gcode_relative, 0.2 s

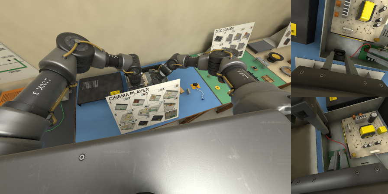R 552 -109 47, -7 61 -79, 99 11 0, 6. L 511 -10 64, 5 0 -100, 11 -99 0, 34. Base. Camera 114 -11 701, 47 -8 -88, -17 -99 0

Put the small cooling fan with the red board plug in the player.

T1 G91 G1 X0.2 Y-0.2 Z-2.4 A0.0 B0.0 C0.0 S0.3
T2 G91 G1 X0.0 Y-0.1 Z-3.1 A0.0 B0.0 C0.0 S0.5
